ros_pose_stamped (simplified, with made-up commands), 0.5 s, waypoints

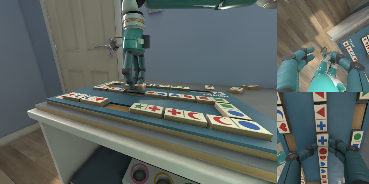R 470 50 64, 0 -1 -100, 97 -26 1, 25, tips 0 -21 145, 12 21 147, -12 20 147. L 345 392 217, 0 1 -100, 60 -80 -1, 45, tips 0 31 145, 12 -30 147, -12 -30 147. Base. Head 6 17. Camera 180 9 126, 95 10 -30, 10 -99 0
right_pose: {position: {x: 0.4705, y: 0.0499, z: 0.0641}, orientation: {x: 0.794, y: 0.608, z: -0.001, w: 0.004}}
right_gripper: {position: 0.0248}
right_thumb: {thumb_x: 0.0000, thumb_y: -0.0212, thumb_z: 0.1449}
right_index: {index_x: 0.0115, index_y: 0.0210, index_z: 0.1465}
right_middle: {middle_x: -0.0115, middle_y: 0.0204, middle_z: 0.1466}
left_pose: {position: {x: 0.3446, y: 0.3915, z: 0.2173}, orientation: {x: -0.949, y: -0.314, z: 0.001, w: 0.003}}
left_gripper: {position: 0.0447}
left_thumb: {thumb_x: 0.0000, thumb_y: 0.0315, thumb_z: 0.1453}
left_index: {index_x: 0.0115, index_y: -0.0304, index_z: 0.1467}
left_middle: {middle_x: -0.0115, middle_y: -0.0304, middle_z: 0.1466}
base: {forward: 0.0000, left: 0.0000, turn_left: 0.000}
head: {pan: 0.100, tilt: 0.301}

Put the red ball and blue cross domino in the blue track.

right_pose: {position: {x: 0.4686, y: 0.0486, z: 0.0476}, orientation: {x: 0.790, y: 0.613, z: 0.012, w: 0.009}}
right_gripper: {position: 0.0102}
right_thumb: {thumb_x: 0.0000, thumb_y: -0.0114, thumb_z: 0.1416}
right_index: {index_x: 0.0115, index_y: 0.0139, index_z: 0.1446}
right_middle: {middle_x: -0.0115, middle_y: 0.0125, middle_z: 0.1438}
left_gripper: {position: 0.0448}
left_thumb: {thumb_x: 0.0000, thumb_y: 0.0321, thumb_z: 0.1452}
left_index: {index_x: 0.0115, index_y: -0.0308, index_z: 0.1466}
left_middle: {middle_x: -0.0115, middle_y: -0.0302, middle_z: 0.1467}
head: {pan: 0.098, tilt: 0.301}
